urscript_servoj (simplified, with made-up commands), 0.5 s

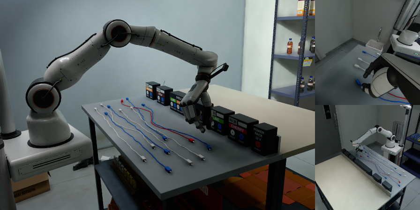R joints 19 48 67 -63 116 142, 579 -322 83, 4 -38 -92, -99 10 -9, 6, tips 21 47 177, 30 85 178, 2 62 106, -14 57 94, -30 55 85. Torso joints 528. Base. Camera -206 -1062 492, 57 77 -28, 80 -61 -4
servoj([0.3274, 0.8324, 1.1747, -1.0978, 2.0192, 2.4718])
rq_move(244)
set_thumb([0.021, 0.047, 0.177])
set_index([0.030, 0.085, 0.178])
set_middle([0.002, 0.062, 0.106])
set_ring([-0.014, 0.057, 0.094])
set_little([-0.030, 0.055, 0.085])
set_torso([0.528])
set_base([0.000, 0.000, 0.0000])

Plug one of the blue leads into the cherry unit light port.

servoj([0.3832, 1.0912, 0.7597, -1.2474, 2.4942, 2.3828])
rq_move(243)
set_index([0.030, 0.087, 0.178])
set_ring([-0.014, 0.057, 0.093])
set_little([-0.030, 0.056, 0.084])
set_base([0.000, 0.000, -0.0001])
